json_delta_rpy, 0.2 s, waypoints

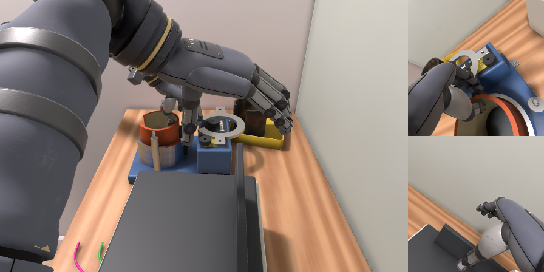R 568 -31 316, 22 14 -97, 97 5 22, 96, tips 15 -12 123, 21 106 124, 4 106 125, -13 107 122, -28 104 102. L 498 310 108, -1 -2 -100, -100 8 1, 19, tips 14 -27 124, 23 -60 126, 6 -61 125, -10 -43 55, -22 -42 50. Base. Camera 515 -369 517, 5 84 -54, 100 -5 0

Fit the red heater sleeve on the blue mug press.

{"right": {"position": {"x": -0.1, "y": -0.1, "z": -0.2}}, "left": {"position": {"x": 0.2, "y": 0.1, "z": -3.2}, "grip": 0.04, "thumb": {"thumb_x": 3.6, "thumb_y": -28.3, "thumb_z": -10.2}, "index": {"index_x": -1.8, "index_y": 14.8, "index_z": -5.5}, "middle": {"middle_x": -0.4, "middle_y": 12.9, "middle_z": -6.0}, "ring": {"ring_x": -0.1, "ring_y": 0.2, "ring_z": 0.1}, "little": {"little_x": 0.3, "little_y": 0.0, "little_z": 0.0}}}
